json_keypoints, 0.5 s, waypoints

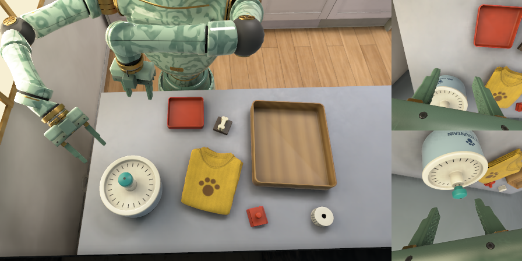R 643 -138 217, 41 67 -62, -85 52 1, 60. L 453 -39 252, 10 0 -100, 1 100 0, 55. Base. Camera 861 209 937, -41 -8 -91, -16 99 -1
{"right": {"points": [593.8, -218.6, 291.2, 676.6, -158.4, 216.9, 608.5, -116.8, 217.5]}, "left": {"points": [440.7, -38.9, 371.0, 452.7, -1.5, 251.6, 452.3, -76.3, 251.5]}, "base": [0.0, 0.0, 0.000]}

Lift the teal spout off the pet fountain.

{"right": {"points": [597.1, -223.4, 268.1, 680.5, -163.6, 194.2, 612.4, -122.0, 194.1]}, "left": {"points": [553.0, -44.1, 353.4, 611.1, -7.6, 248.1, 609.2, -82.5, 247.7]}, "base": [-0.1, 0.2, 0.000]}
